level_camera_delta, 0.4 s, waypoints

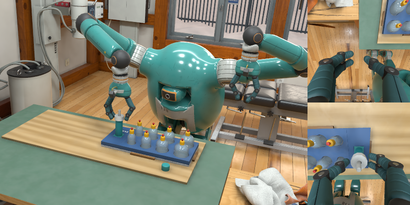R -104 571 1296, 0 100 0, -95 0 31, 43, tips 0 -31 145, 12 30 147, -12 29 146. L 372 447 1261, 0 100 0, -92 0 39, 24, tips 0 21 145, 12 -20 146, -12 -20 146. Base. Camera 690, 2 36 93, 100 -6 0

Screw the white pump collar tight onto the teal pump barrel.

R500500501500472500501t500500500i500501500m500501500 L500500500500500500499t500500500i500500500m500499500 B500500500
